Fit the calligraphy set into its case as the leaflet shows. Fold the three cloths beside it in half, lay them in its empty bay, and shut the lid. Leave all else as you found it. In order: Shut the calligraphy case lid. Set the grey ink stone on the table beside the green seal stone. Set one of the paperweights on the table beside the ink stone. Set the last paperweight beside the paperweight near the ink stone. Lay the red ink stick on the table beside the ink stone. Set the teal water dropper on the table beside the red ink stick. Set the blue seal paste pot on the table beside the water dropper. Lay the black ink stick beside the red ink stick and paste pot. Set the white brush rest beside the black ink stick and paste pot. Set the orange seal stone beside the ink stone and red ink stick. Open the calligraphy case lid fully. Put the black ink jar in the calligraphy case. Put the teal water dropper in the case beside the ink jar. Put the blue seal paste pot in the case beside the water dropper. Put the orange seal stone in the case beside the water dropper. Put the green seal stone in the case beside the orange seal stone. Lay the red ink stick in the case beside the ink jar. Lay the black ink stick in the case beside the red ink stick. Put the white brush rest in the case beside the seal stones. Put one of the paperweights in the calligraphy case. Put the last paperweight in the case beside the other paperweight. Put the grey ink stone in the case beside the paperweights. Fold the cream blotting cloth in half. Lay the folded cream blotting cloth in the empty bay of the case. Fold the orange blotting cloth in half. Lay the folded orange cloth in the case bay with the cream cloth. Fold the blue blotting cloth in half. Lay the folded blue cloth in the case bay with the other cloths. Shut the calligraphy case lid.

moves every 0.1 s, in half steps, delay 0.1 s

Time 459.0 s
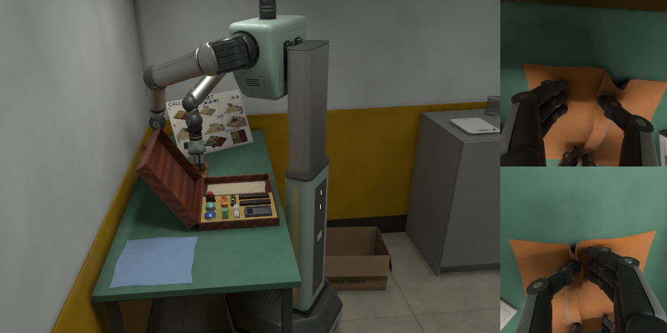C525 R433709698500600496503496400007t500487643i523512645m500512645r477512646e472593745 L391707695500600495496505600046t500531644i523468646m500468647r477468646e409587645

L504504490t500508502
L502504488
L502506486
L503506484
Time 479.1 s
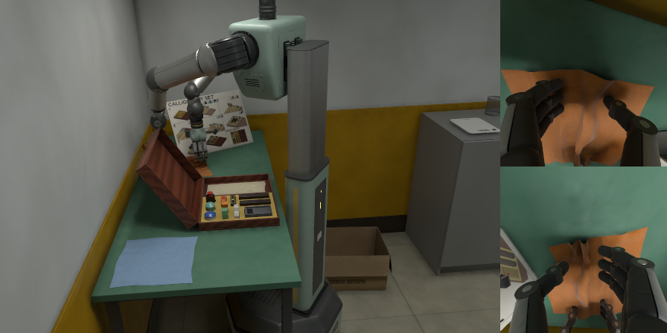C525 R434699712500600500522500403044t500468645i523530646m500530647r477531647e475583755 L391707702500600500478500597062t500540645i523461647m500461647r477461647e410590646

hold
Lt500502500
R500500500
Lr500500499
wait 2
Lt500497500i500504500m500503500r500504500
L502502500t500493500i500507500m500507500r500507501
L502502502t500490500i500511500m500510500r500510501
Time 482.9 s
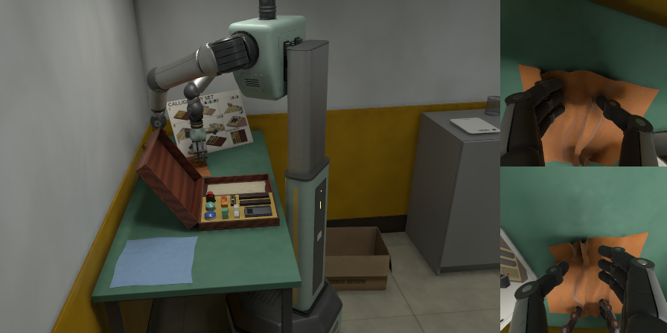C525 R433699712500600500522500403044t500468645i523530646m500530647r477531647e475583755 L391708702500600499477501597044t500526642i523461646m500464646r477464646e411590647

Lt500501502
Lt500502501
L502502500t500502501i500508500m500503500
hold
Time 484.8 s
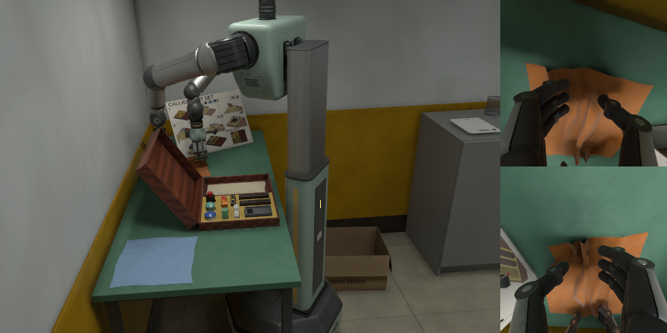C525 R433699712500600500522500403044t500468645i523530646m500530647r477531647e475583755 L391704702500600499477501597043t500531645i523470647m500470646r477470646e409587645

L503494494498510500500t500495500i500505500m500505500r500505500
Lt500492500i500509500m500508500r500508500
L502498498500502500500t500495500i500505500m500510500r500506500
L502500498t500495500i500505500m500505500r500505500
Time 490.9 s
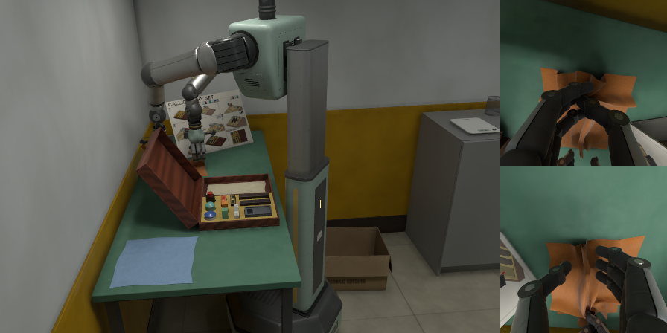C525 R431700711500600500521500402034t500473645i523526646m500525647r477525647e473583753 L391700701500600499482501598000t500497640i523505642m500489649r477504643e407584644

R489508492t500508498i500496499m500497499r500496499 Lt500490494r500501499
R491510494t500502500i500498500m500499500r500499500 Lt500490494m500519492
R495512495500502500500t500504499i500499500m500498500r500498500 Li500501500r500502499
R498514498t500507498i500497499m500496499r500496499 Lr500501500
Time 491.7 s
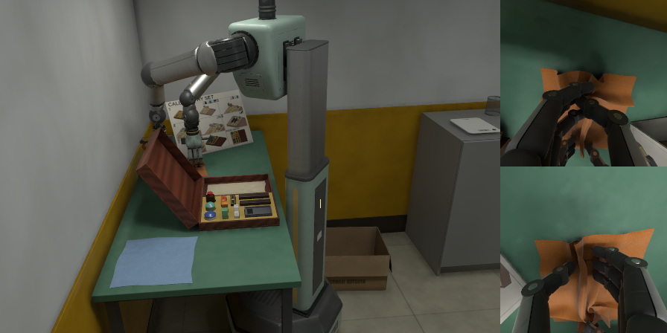C525 R428707709501600500519499402025t500478644i523522646m500521646r477521647e471588748 L391701701500600499482501598000t500497641i523505643m500488649r477503643e407584644

R502506498 Lt500503502i500495502m500511496r500496502
Lt500503501i500497501m500510496
Lt500504501i500497501m500508497r500497501
Lt500505502m500507498r500497501
Lr500499501
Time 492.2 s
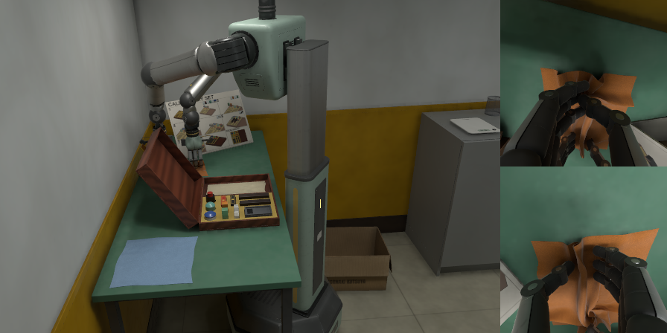C525 R428708709500600500519500402027t500477645i523522647m500522646r477522646e471589747 L391701701500600499482501598000t500502642i523498646m500490649r477497646e407584644

Lt500502501m500506497
Lt500502501
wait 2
Lt500502500m500505498
hold
Ri500499500
Rt500503500i500496500m500497500r500497500 L502496498t500505501i500497500m500501498r500497500
Rt500505500i500495500m500495500r500496500 L502492498t500516503i500486502m500490500r500486501
Ri500495500r500496500 L502490498t500524502i500476501m500484499r500481500
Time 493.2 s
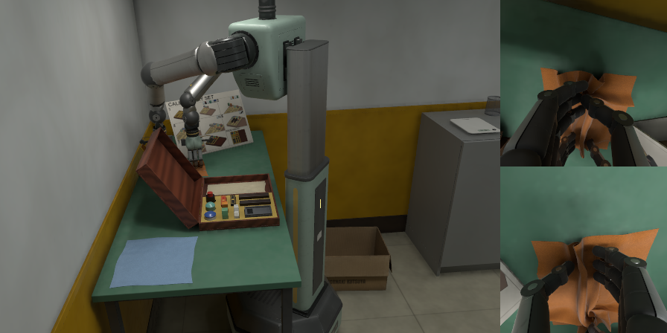C525 R428708709500600500519500402027t500477645i523521647m500522646r477521646e471589747 L391700701500600499482501598000t500505642i523497646m500491648r477497646e407584644

Rt500505500i500494500m500495500r500496500 L502490498t500525501i500481500m500480499r500477500
Rt500505500i500494500m500495500r500496500 L502490498i500484500m500485499r500484500
Ri500494500m500495500r500496500 L502488498t500510500i500491500r500489500
Rt500505500i500494500m500495500r500496500 L502486498t500504500r500495500
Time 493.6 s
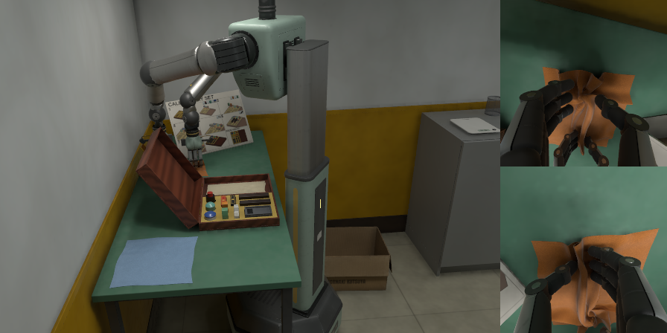C525 R428708709500600500519500402014t500483645i523514647m500515646r477516646e471589747 L391698701500600499482501598041t500530645i523474647m500471647r477473647e406583643

Rt500505500i500494500m500495500r500496500 L502486500t500501500m500499500
Rt500505500i500494500m500495500r500496500 L500488500
Rt500505500i500494499m500495500r500496500 L502490498
Rt500505500i500494499m500495500r500496500 L502492498t500499501m500501500
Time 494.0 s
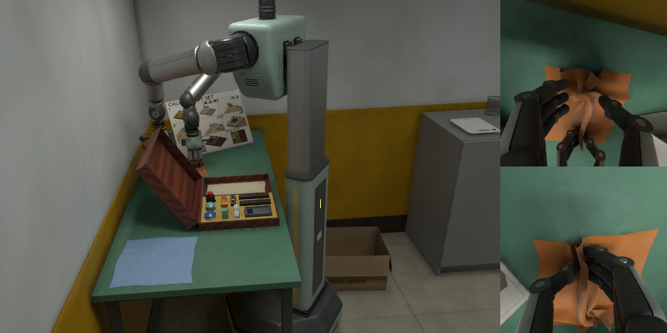C525 R428708709500600500519500402004t500488645i523508647m500510647r477512646e471589747 L391696701500600499482501598046t500533645i523470647m500469647r477470647e406582643

Rt500505500i500494500m500495500r500496500
Rt500505500m500494500r500495500 L502498498t500499500
Rt500506499m500493499r500495500
Rt500502499m500496498r500495500
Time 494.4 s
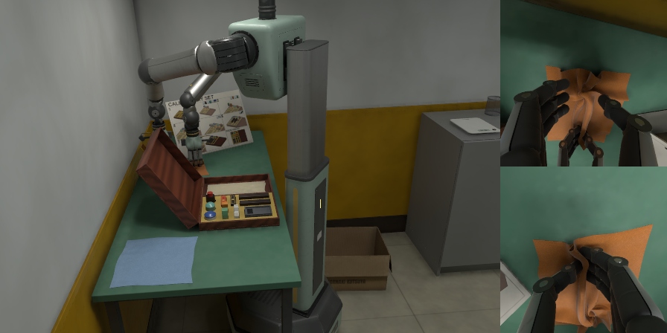C525 R428708709500600500519499402000t500490646i523502647m500508648r477507647e471589747 L391695701500600499482501598044t500532645i523470647m500470647r477470647e406581642

Rr500495500
Rt500505498i500498499m500494498r500499500
Rt500513494i500494497m500490496r500497498
Rt500521490i500490495m500486494r500494496
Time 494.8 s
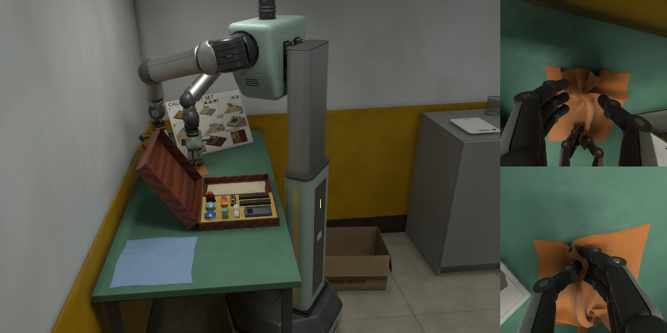C525 R428708709500600500519500402000t500490646i523501647m500508648r477503647e471589747 L391696701500600499482501598044t500531645i523470647m500470647r477470647e406581642

Rt500524487i500489494m500484493r500492495
hold
hold
Ri500498499m500481492r500498499
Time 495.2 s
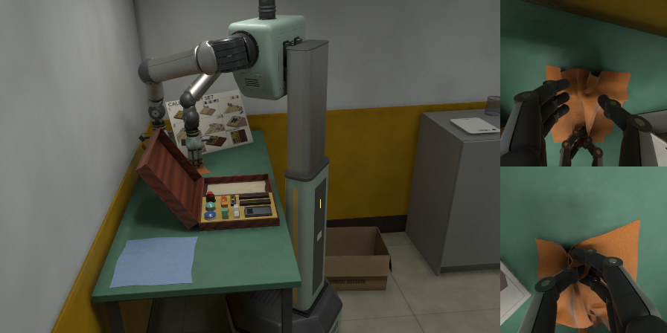C525 R428708709500600500519500402000t500493645i523491642m500510649r477496642e471589747 L391696701500600499482501598044t500531645i523470647m500470647r477470647e406581642

hold
hold
hold
hold
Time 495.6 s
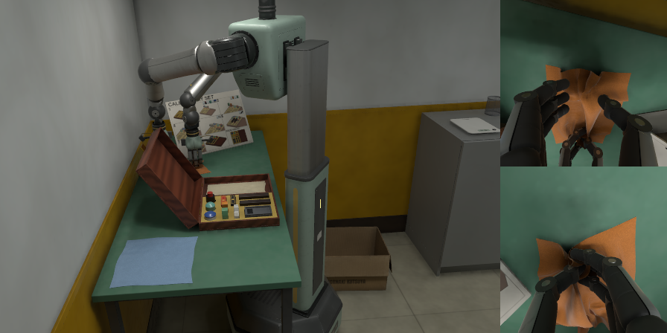C525 R428708709500600500519499402000t500494645i523491642m500511649r477495642e471589747 L391696701500600499482501598044t500531645i523470647m500470647r477470647e406581642

hold
Ri500504500r500505500
Ri500505500r500508502
Ri500506501r500509503
Ri500507502r500510503
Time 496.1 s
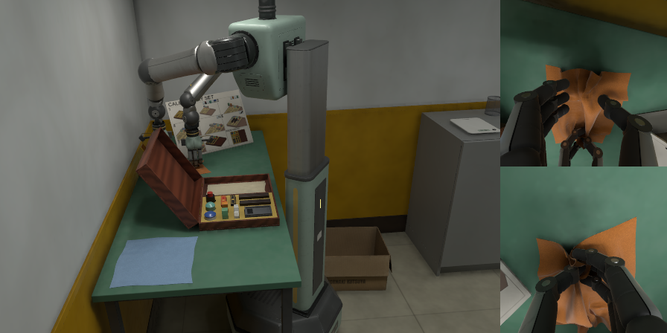C525 R428708709500600500519499402000t500495645i523494641m500511649r477500643e471589747 L391696701500600499482501598044t500531645i523470647m500470647r477470647e406581642

Ri500508503r500509503
Ri500508503r500509503
Ri500508502r500506502
Ri500508502
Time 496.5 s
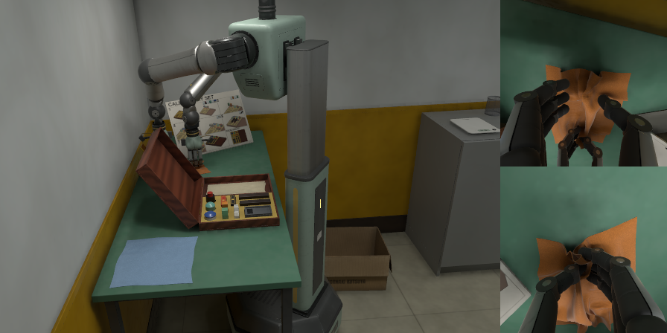C525 R428708709500600500519499402000t500496644i523503644m500512649r477511646e471589747 L391696701500600499482501598044t500531645i523470647m500470647r477470647e406581642

Ri500508502r500501500
Ri500507501
hold
hold
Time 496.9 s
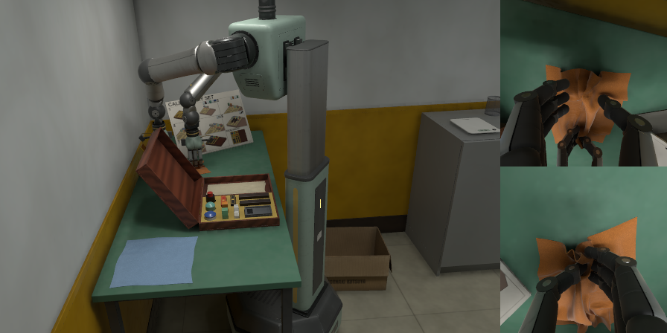C525 R428708709500600500519499402000t500497644i523511646m500513649r477513647e471589747 L391696701500600499482501598044t500531645i523470647m500470647r477470647e406581642

hold
hold
R504494501
R504486501
R504480501
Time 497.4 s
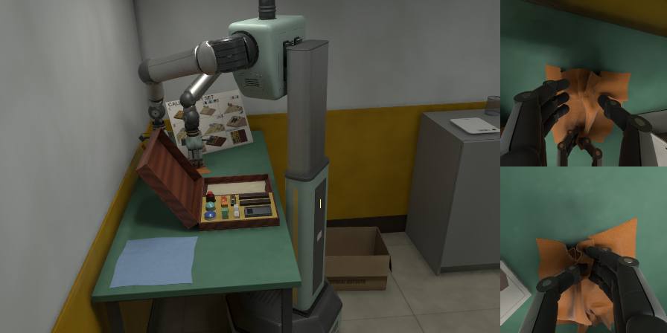C525 R428707709500600500519500402000t500497643i523513646m500513650r477513647e471589747 L391696701500600499482501598044t500531645i523470647m500470647r477470647e406581642

R506474499
R508468499
R510466500
R510466500500502500500
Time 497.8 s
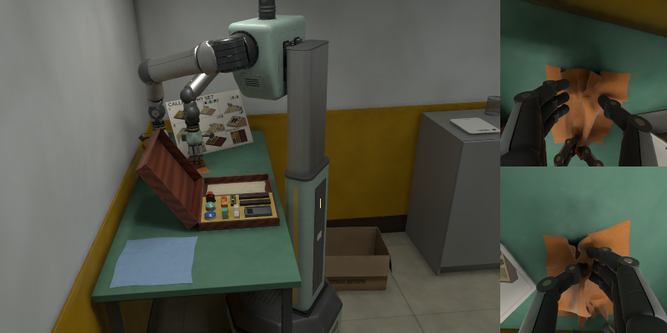C525 R430700709500600500519499402000t500497643i523513646m500513650r477513647e472584751 L391696701500600499482501598044t500531645i523470647m500470647r477470647e406581642

R512466500
R514466500500502500500
R514464500500504500500
R518466501500504500500
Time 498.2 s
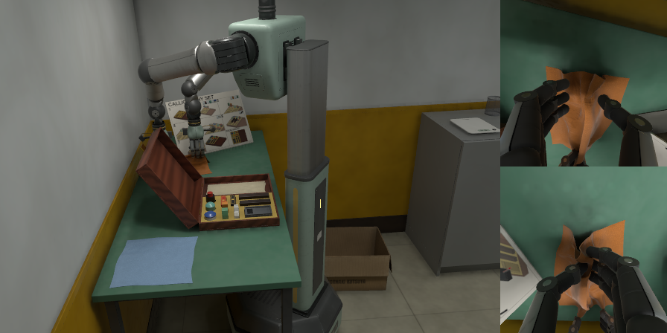C525 R432693710500600499516499401000t500497643i523513646m500513650r477513647e474580755 L391696701500600499482501598044t500531645i523470647m500470647r477470647e406581642

R518470501500504500500
R520472501500504500500e506482513
R524474500500504500500e506480513
R526476500
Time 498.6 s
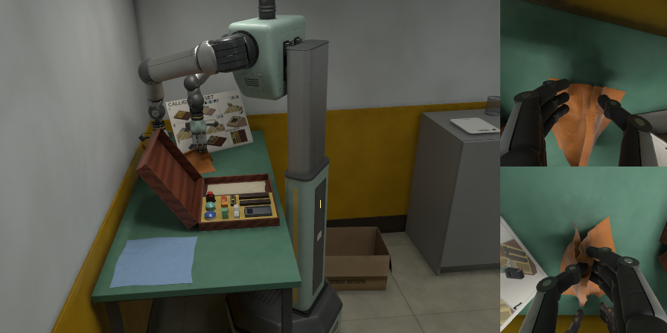C525 R436688710500600499514499401000t500497643i523513646m500513650r477513647e475577757 L391695701500600499482501598044t500531645i523470647m500470647r477470647e406581642

R524480502502502500500
R520486501
R514492500500502498500
R508496499
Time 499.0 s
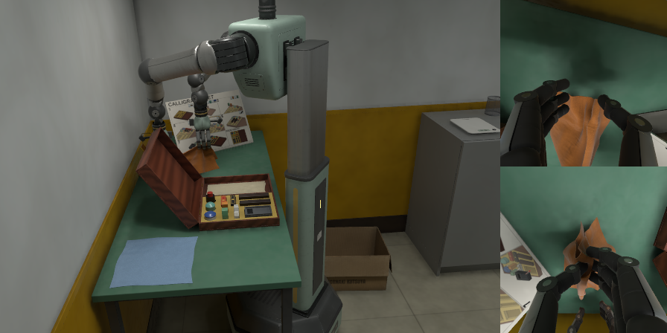C525 R440684710500600500512500401000t500497643i523513646m500513650r477513647e477574761 L391695701500600499482501598044t500531645i523470647m500470647r477470647e406581643

R504498499500500500500
hold
hold
hold
R500490498
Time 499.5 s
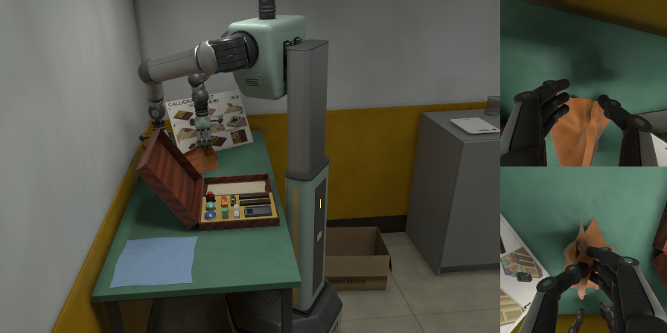C525 R441684710500600500512500401000t500497643i523513646m500513650r477513647e477574761 L391696701500600499482501598044t500531645i523470647m500470647r477470647e406581643

R500478498500502500500
R498466498
R499458496500502500500
R499450496500502500500
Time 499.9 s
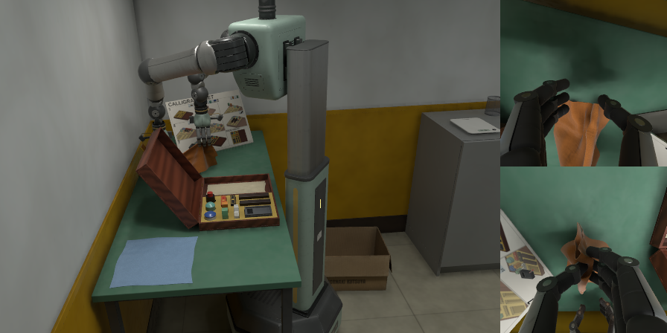C525 R440680710500600500511500401000t500498643i523513646m500513650r477513647e477572761 L391696701500600499482501598044t500531645i523470647m500470647r477470647e406581643

R499444496500502500500
R499442496500504500500
R499442496
R497442495500502500500e498452498
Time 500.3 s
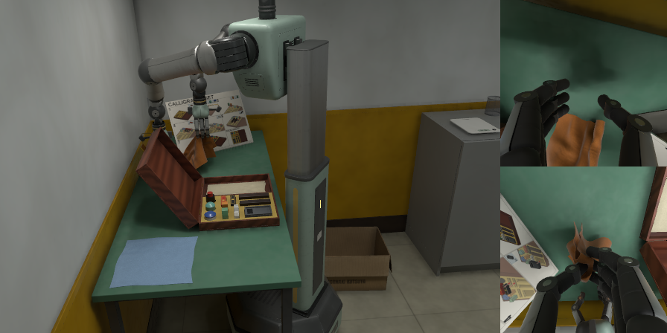C525 R440668709500600500509500400000t500498643i523513646m500513650r477513647e478565763 L391696701500600499482501598044t500531645i523470647m500470647r477470647e406581642

R497442495500504500500e495436493
R497440495e497442491
R499442494500502498500e499444492
R501450496500502498500e501446492
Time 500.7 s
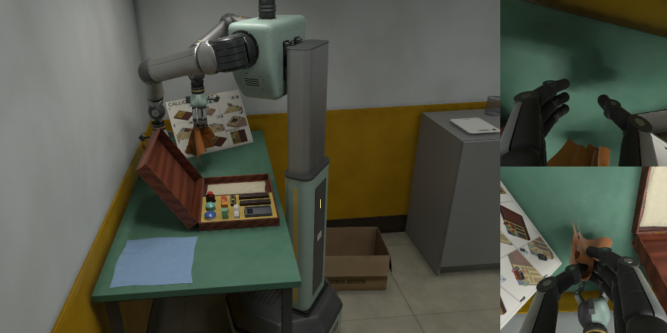C525 R438656709499600500507500400000t500498643i523513646m500513650r477513647e478554762 L391695701500600499482501598044t500531645i523470647m500470647r477470647e406581643

R498456498500504500500e502454490
R500470498e503478496
R500480498
R500490498
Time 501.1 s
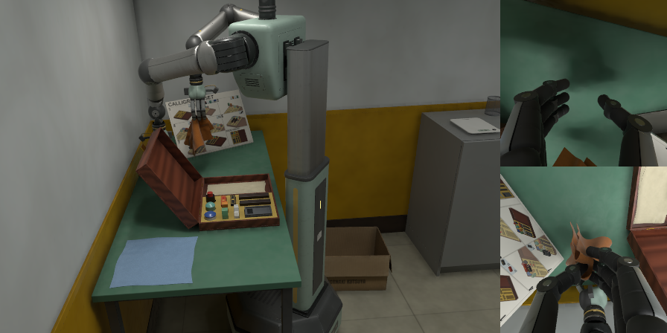C525 R438646708500600500505500400000t500498643i523513646m500513650r477513647e478544761 L391696701500600499482501598044t500531645i523470647m500470647r477470647e406581643

hold
hold
hold
hold
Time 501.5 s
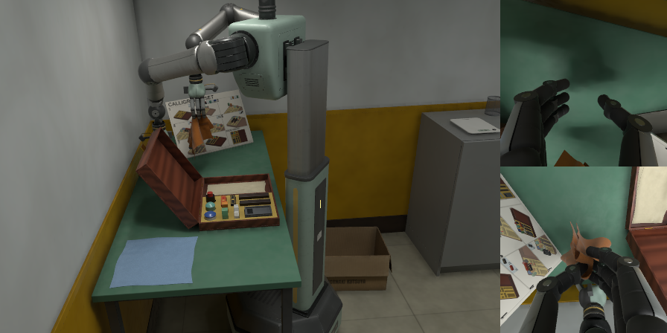C525 R438646708500600499505500400000t500498643i523513646m500513650r477513647e478544761 L391696701500600499482501598044t500531645i523470647m500470647r477470647e406581643

hold
hold
hold
hold
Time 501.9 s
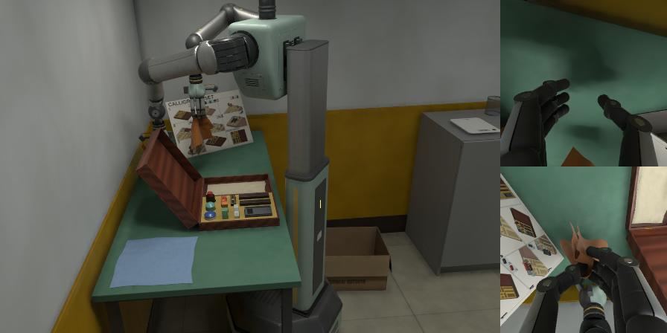C525 R438646708500600500505500400000t500498643i523513646m500513650r477513647e478544761 L391695701500600499482501598044t500531645i523470647m500470647r477470647e406581642

hold
hold
hold
hold
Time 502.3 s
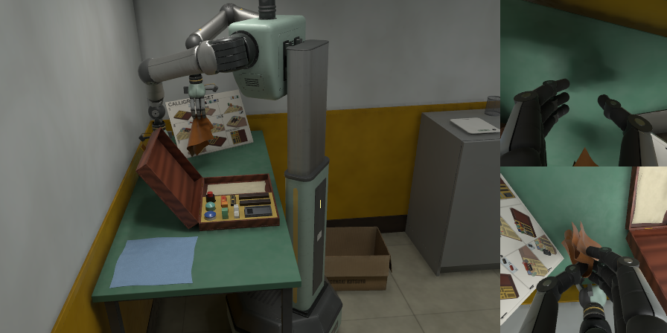C525 R438646708500600500505500400000t500498643i523513646m500513650r477513647e478544761 L391696701500600499482501598044t500531645i523470647m500470647r477470647e406581642

hold
hold
hold
hold
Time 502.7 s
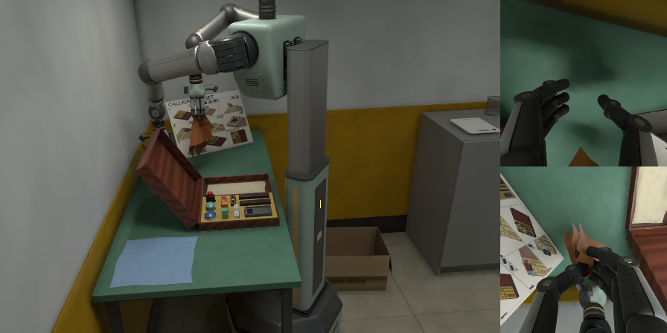C525 R438646708500600500505500400000t500498643i523513646m500513650r477513647e478544761 L391696701500600499482501598044t500531645i523470647m500470647r477470647e406581642

hold
hold
hold
hold
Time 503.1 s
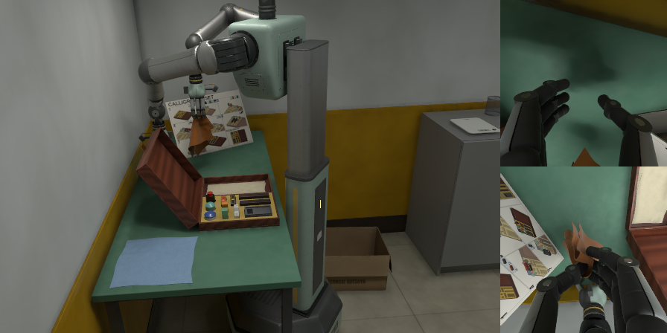C525 R438646708500600500505500400000t500498643i523513646m500513650r477513647e478544761 L391696701500600499482501598044t500531645i523470647m500470647r477470647e406581642

hold
hold
hold
hold
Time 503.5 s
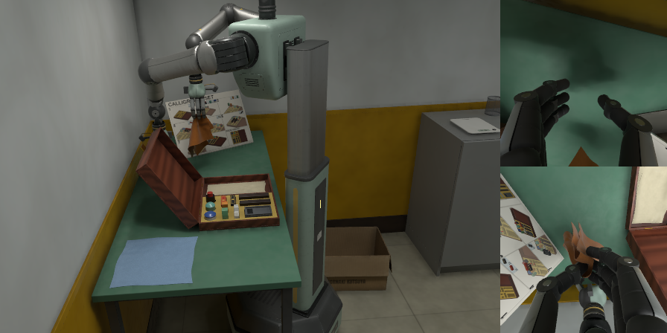C525 R438646708500600500505500400000t500498643i523513646m500513650r477513647e478544761 L391696701500600499482501598044t500531645i523470647m500470647r477470647e406581643

hold
hold
hold
hold
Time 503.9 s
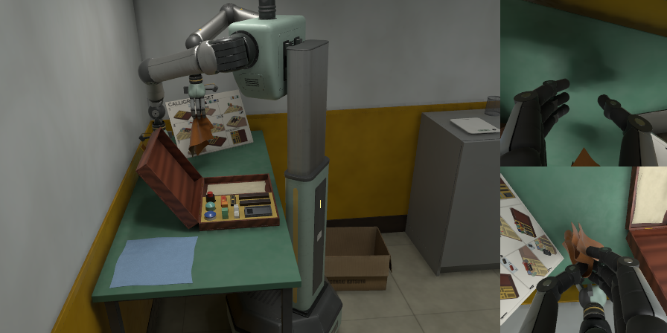C525 R438646708500600500505500400000t500498643i523513646m500513650r477513647e478544761 L391696701500600499482501598044t500531645i523470647m500470647r477470647e406581642

hold
hold
hold
hold
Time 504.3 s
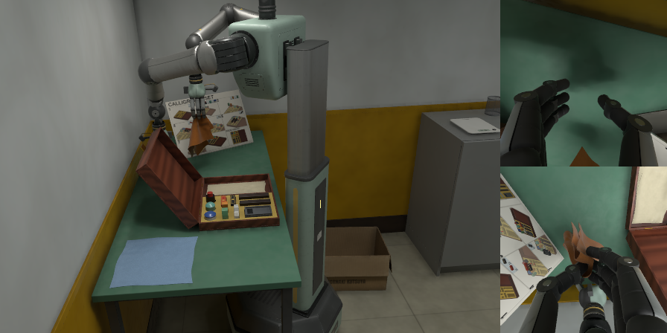C525 R438646708500600500505500400000t500498643i523513646m500513650r477513647e478544761 L391696701500600499482501598044t500531645i523470647m500470647r477470647e406581642

hold
hold
hold
hold
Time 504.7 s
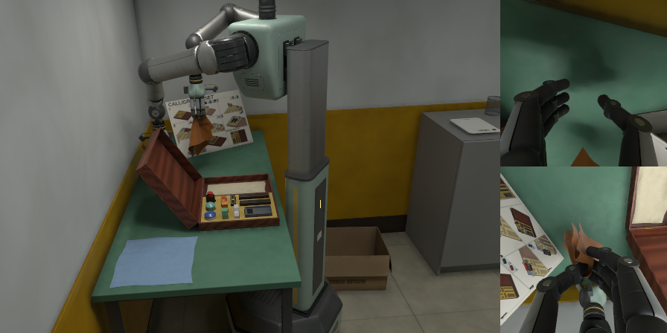C525 R438646708500600500505500400000t500498643i523513646m500513650r477513647e478544761 L391696701500600499482501598044t500531645i523470647m500470647r477470647e406581642

hold
R504506499 L502496498500502500500
R504514499 L504492499
R508522499 L507490497502502500500
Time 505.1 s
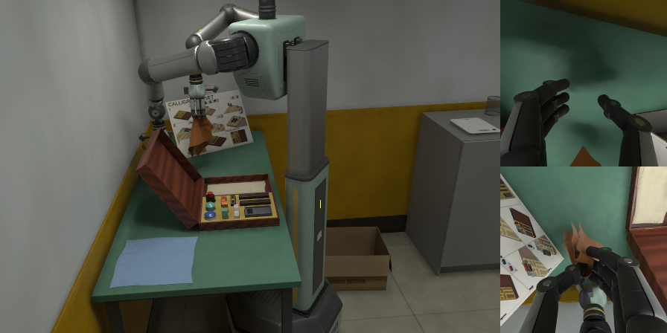C525 R438647708500600500505500400000t500498643i523513646m500513650r477513647e478545761 L391695701500600499483501599044t500531645i523470647m500470647r477470647e406581642

R514526498 L507488497502504500500
R519528497 L508488499
R521528497 L508486499500504500500
R523528498 L510486500
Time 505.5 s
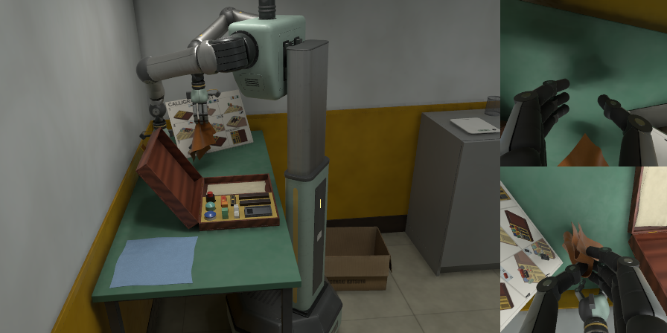C525 R441654708500600500505500400000t500498643i523513646m500513650r477513647e478549762 L392693701500600499486501599044t500531645i523470647m500470647r477470647e404579641

R525526498 L510486500500502500500
R527524496 L511488498500502500500
R529522497502500500500 L512490498
R527522498 L512488498502502500500
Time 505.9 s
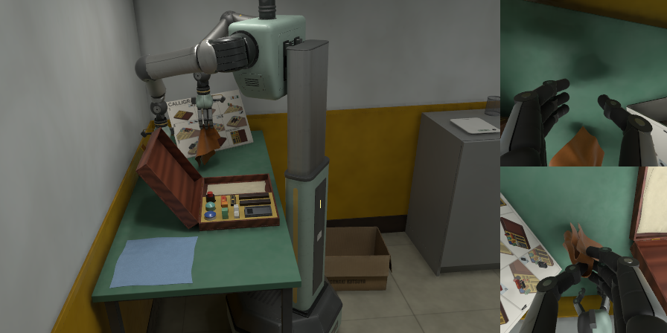C525 R446659707500600500505500400000t500498643i523513646m500513650r477513647e478552763 L394691701500600499487501599044t500531645i523470647m500470647r477470647e404578640

R529522497 L512488500
R529522495 L510488500500502500500
R529522497 L512488500
R531520497e503512505 L512488500500502500500
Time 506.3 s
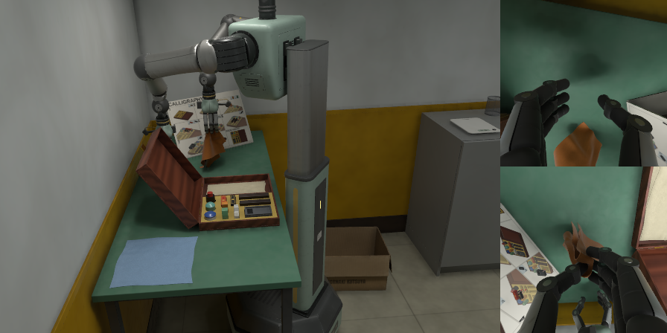C525 R452664707500600500505500400000t500498643i523513646m500513650r477513647e479556764 L396688701500600500488500599044t500531645i523470647m500470647r477470647e403576639

R531520497e503510505 L512488500500502500500
R531520497 L512490498500502500500
R531520497 L512490498500502500500
R531520495 L514490498500502500500
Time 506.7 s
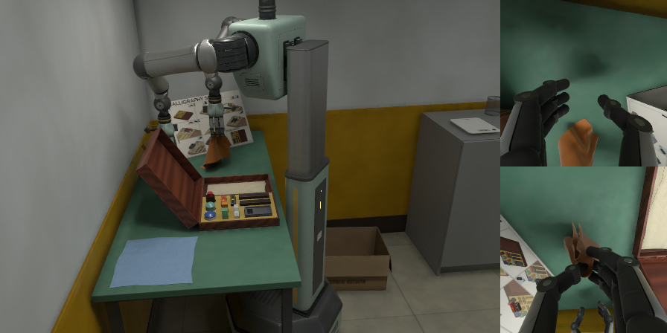C525 R458669707500600500505500400000t500498643i523513646m500513650r477513647e479559764 L399686701500600500490500599044t500531645i523470647m500470647r477470647e403575639

R531518495 L514490498500502500500
R531518497 L512490500
R531518497 L512490500500502500500
R533518495 L512490500
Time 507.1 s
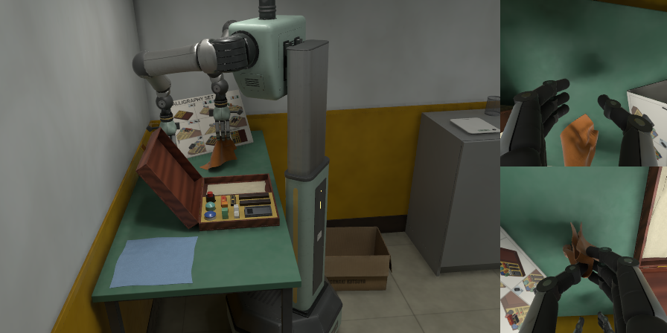C525 R465673706500600500505500400000t500498643i523513646m500513650r477513647e480563765 L401685702500600500491500600044t500531645i523470647m500470647r477470647e402574639

R533516495 L512490498500502500500
R533516495 L514492498
R531516495 L514492498500502500500
R533516497 L514492500e503490509
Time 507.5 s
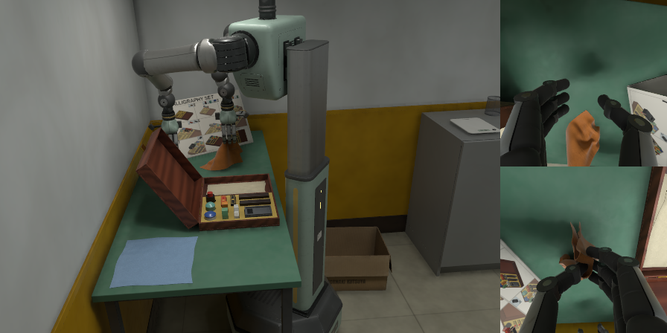C525 R472678705500600500505500400000t500498643i523513646m500513650r477513647e481568766 L404683702500600500493500600044t500531645i523470647m500470647r477470647e402572638

R533514497 L514492500e503490509
R533514495 L516492499500502500500e501496504
R533514495 L514492498
R531512495 L512492498
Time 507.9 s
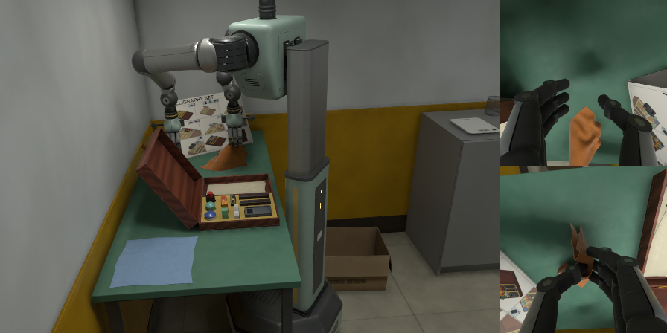C525 R478681705500600500505500400000t500498643i523513646m500513650r477513647e482571767 L407682702500600500494500600044t500531645i523470647m500470647r477470647e402571639

R525510496 L511494498500502500500
R519508497 L509496497
R512504498 L506496499
R508502499
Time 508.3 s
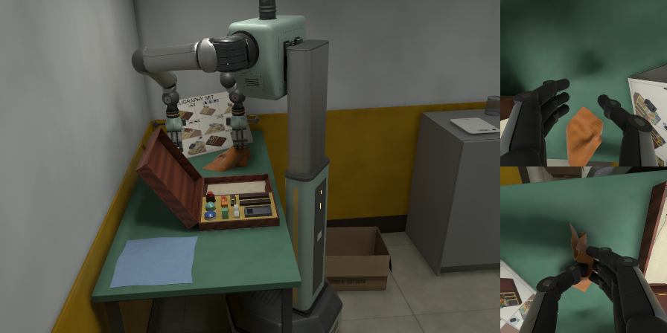C525 R483683704500600500505500400000t500498643i523513646m500513650r477513647e483574767 L408681702500600500495500600044t500531645i523470647m500470647r477470647e402570639

hold
hold
R500498498
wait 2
R500498498
R501498496
Re496492499
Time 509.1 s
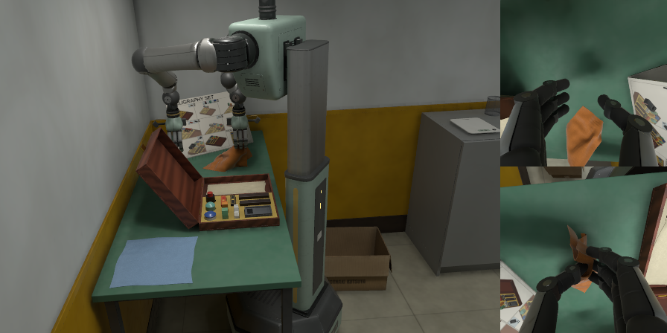C525 R483683704500600500505500400000t500498643i523513646m500513650r477513647e483574767 L409680702500600500495500600044t500531645i523470647m500470647r477470647e402570639

hold
hold
hold
hold
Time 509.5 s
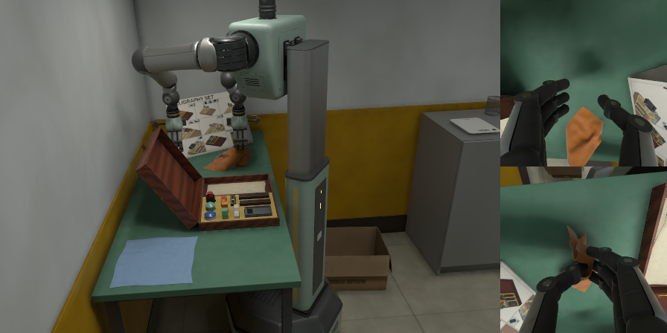C525 R483683704500600500505500400000t500498643i523513646m500513650r477513647e483574767 L409681702500600500495500600044t500531645i523470647m500470647r477470647e402570639

L502498498
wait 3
L506500499500496500500t500498500i500503500m500503500r500503500
L512502500500492500500t500495500i500506500m500506500r500505500
L518504501500490500500r500505500
